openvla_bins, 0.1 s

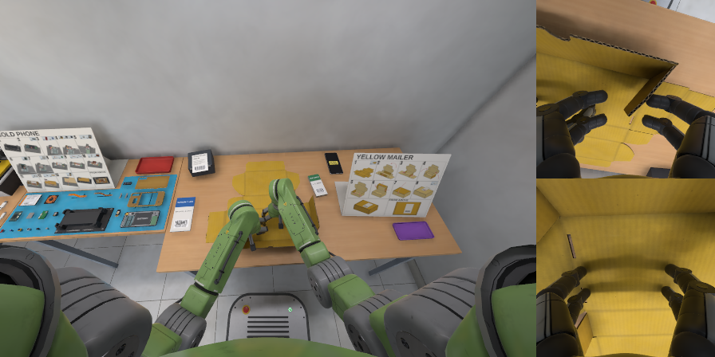R 45 184 895, 0 57 82, -100 4 -3, 109, tips 18 -62 147, 18 63 147, -18 63 147, -18 -63 146. L -75 218 823, 0 42 91, -96 24 -11, 45, tips 18 31 124, 18 -30 131, -18 -33 131, -18 31 131. Base. Head 0 55. Camera 854, 0 -58 -82

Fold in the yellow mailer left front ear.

128 128 128 128 128 128 190 128 128 128 128 128 128 128 127 128 128 128 128 116 134 123 128 130 130 99 129 128 128 128 128 128 128 129 127 128 128 128 128 128 128 128 128
